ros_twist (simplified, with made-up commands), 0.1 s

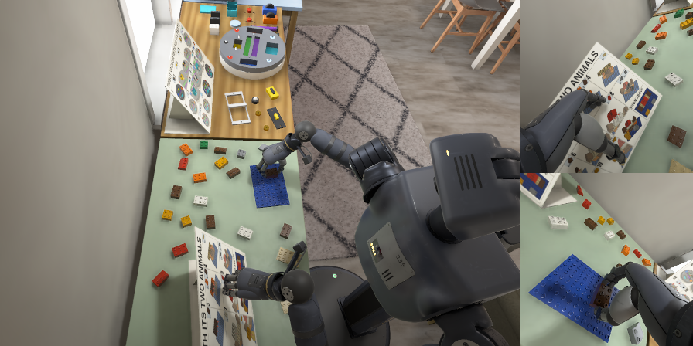R 222 -498 61, 0 2 -100, 100 -3 0, 42, tips 16 17 124, 23 75 126, 6 75 125, -10 42 56, -22 42 51. L 421 -60 202, 0 0 -100, -82 57 0, 96, tips 15 12 123, 21 -106 124, 4 -106 125, -13 -107 122, -28 -104 102. Base. Camera 533 179 1159, -20 -52 -83, -96 25 8

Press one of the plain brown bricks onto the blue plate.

right_twist: {linear: {x: -0.034, y: -0.013, z: -0.056}, angular: {x: 0.02, y: 0.01, z: -0.08}}
right_gripper: {position: 0.028}
right_thumb: {thumb_x: 0.000, thumb_y: 0.000, thumb_z: 0.000}
right_index: {index_x: 0.000, index_y: 0.000, index_z: 0.000}
right_middle: {middle_x: 0.000, middle_y: 0.000, middle_z: 0.000}
right_ring: {ring_x: 0.000, ring_y: 0.000, ring_z: 0.000}
right_little: {little_x: 0.000, little_y: 0.000, little_z: 0.000}
left_twist: {linear: {x: 0.000, y: 0.000, z: 0.000}, angular: {x: 0.00, y: 0.00, z: 0.00}}
left_gripper: {position: 0.096}
left_thumb: {thumb_x: 0.000, thumb_y: 0.000, thumb_z: 0.000}
left_index: {index_x: 0.000, index_y: 0.000, index_z: 0.000}
left_middle: {middle_x: 0.000, middle_y: 0.000, middle_z: 0.000}
left_ring: {ring_x: 0.000, ring_y: 0.000, ring_z: 0.000}
left_little: {little_x: 0.000, little_y: 0.000, little_z: 0.000}
cmd_vel: {linear: {x: 0.000, y: 0.000}, angular: {z: 0.00}}
